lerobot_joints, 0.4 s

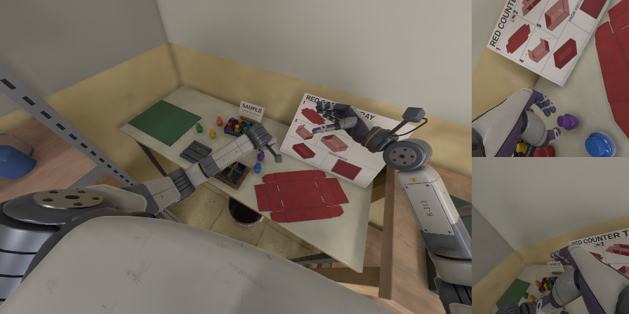R joints 31 40 -27 111 -105 38 -123, 572 -80 345, 3 96 -29, 100 -1 8, 96, tips 15 -12 123, 21 106 124, 4 106 125, -13 107 122, -28 104 102. L joints 31 13 -41 92 8 -74 8, 603 69 84, 13 25 -96, -88 48 0, 29, tips 15 -24 124, 24 -68 125, 6 -69 125, -9 -40 66, -21 -40 59. Torso joints 772. Base. Camera 118 26 673, 54 20 -81, 35 -94 0
{"right_j1.pos": 30.7, "right_j2.pos": 40.4, "right_j3.pos": -26.9, "right_j4.pos": 111.0, "right_j5.pos": -105.2, "right_j6.pos": 37.6, "right_j7.pos": -123.4, "right_grip.pos": 100, "right_thumb_x.pos": 14.9, "right_thumb_y.pos": -12.0, "right_thumb_z.pos": 123.1, "right_index_x.pos": 21.1, "right_index_y.pos": 105.6, "right_index_z.pos": 124.2, "right_middle_x.pos": 3.9, "right_middle_y.pos": 106.3, "right_middle_z.pos": 125.3, "right_ring_x.pos": -12.6, "right_ring_y.pos": 106.7, "right_ring_z.pos": 121.6, "right_little_x.pos": -28.1, "right_little_y.pos": 104.3, "right_little_z.pos": 102.2, "left_j1.pos": 31.3, "left_j2.pos": 12.6, "left_j3.pos": -40.6, "left_j4.pos": 92.3, "left_j5.pos": 8.4, "left_j6.pos": -74.3, "left_j7.pos": 7.7, "left_grip.pos": 31, "left_thumb_x.pos": 14.8, "left_thumb_y.pos": -24.3, "left_thumb_z.pos": 124.4, "left_index_x.pos": 23.8, "left_index_y.pos": -68.4, "left_index_z.pos": 125.3, "left_middle_x.pos": 6.5, "left_middle_y.pos": -68.7, "left_middle_z.pos": 125.5, "left_ring_x.pos": -9.5, "left_ring_y.pos": -40.3, "left_ring_z.pos": 66.0, "left_little_x.pos": -21.0, "left_little_y.pos": -39.6, "left_little_z.pos": 59.1, "t1.pos": 771.7, "forward.pos": 0.0, "left.pos": 0.0, "turn_left.pos": 0.0}

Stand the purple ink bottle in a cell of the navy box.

{"right_j1.pos": 30.8, "right_j2.pos": 40.4, "right_j3.pos": -26.9, "right_j4.pos": 111.0, "right_j5.pos": -105.2, "right_j6.pos": 37.6, "right_j7.pos": -123.4, "right_grip.pos": 100, "right_thumb_x.pos": 14.9, "right_thumb_y.pos": -12.0, "right_thumb_z.pos": 123.1, "right_index_x.pos": 21.1, "right_index_y.pos": 105.6, "right_index_z.pos": 124.3, "right_middle_x.pos": 3.9, "right_middle_y.pos": 106.3, "right_middle_z.pos": 125.3, "right_ring_x.pos": -12.6, "right_ring_y.pos": 106.7, "right_ring_z.pos": 121.6, "right_little_x.pos": -28.1, "right_little_y.pos": 104.3, "right_little_z.pos": 102.2, "left_j1.pos": 30.7, "left_j2.pos": 12.6, "left_j3.pos": -40.7, "left_j4.pos": 91.2, "left_j5.pos": 8.0, "left_j6.pos": -72.7, "left_j7.pos": 7.6, "left_grip.pos": 31, "left_thumb_x.pos": 14.7, "left_thumb_y.pos": -24.4, "left_thumb_z.pos": 124.4, "left_index_x.pos": 23.7, "left_index_y.pos": -68.5, "left_index_z.pos": 125.3, "left_middle_x.pos": 6.5, "left_middle_y.pos": -69.2, "left_middle_z.pos": 125.4, "left_ring_x.pos": -9.5, "left_ring_y.pos": -40.4, "left_ring_z.pos": 66.2, "left_little_x.pos": -20.8, "left_little_y.pos": -39.5, "left_little_z.pos": 59.0, "t1.pos": 771.7, "forward.pos": 0.0, "left.pos": 0.1, "turn_left.pos": 0.0}
